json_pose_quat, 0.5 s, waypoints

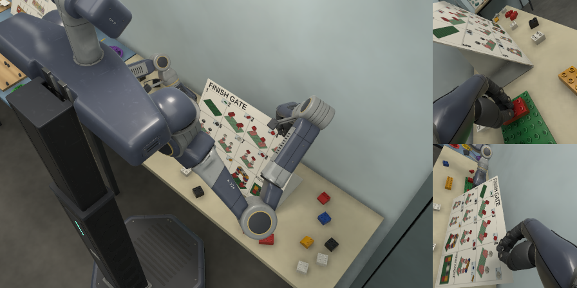R 400 -324 313, 1 0 -100, 50 87 0, 0, tips 15 42 123, 24 50 125, 7 52 124, -10 42 61, -22 40 55. L 394 114 43, 1 -3 -100, -6 100 -3, 0, tips 16 -35 125, 23 -48 124, 6 -47 121, -10 -40 64, -22 -39 57. Base. Camera -324 -727 1328, 44 41 -80, 68 -73 -1
{"right": {"position": [0.400, -0.324, 0.313], "rotation": [0.004, 0.257, 0.966, 0.000], "gripper": 0.000, "thumb": [0.015, 0.042, 0.123], "index": [0.024, 0.050, 0.125], "middle": [0.007, 0.052, 0.124], "ring": [-0.010, 0.042, 0.061], "little": [-0.022, 0.040, 0.055]}, "left": {"position": [0.394, 0.114, 0.043], "rotation": [0.002, -0.028, 1.000, -0.013], "gripper": 0.000, "thumb": [0.016, -0.035, 0.125], "index": [0.023, -0.048, 0.124], "middle": [0.006, -0.047, 0.121], "ring": [-0.010, -0.040, 0.064], "little": [-0.022, -0.039, 0.057]}, "base": [0.000, 0.000, 0.000]}

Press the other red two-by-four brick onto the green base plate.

{"right": {"position": [0.404, -0.402, 0.283], "rotation": [0.066, 0.168, 0.984, 0.003], "gripper": 0.043, "thumb": [0.015, 0.018, 0.125], "index": [0.024, 0.076, 0.125], "middle": [0.006, 0.075, 0.125], "ring": [-0.010, 0.041, 0.066], "little": [-0.021, 0.038, 0.058]}, "left": {"position": [0.394, 0.121, 0.068], "rotation": [0.000, -0.026, 1.000, -0.002], "thumb": [0.018, -0.066, 0.111], "index": [0.020, -0.038, 0.119], "middle": [0.005, -0.043, 0.119], "ring": [-0.010, -0.040, 0.060], "little": [-0.021, -0.040, 0.053]}, "base": [0.000, 0.000, -0.001]}
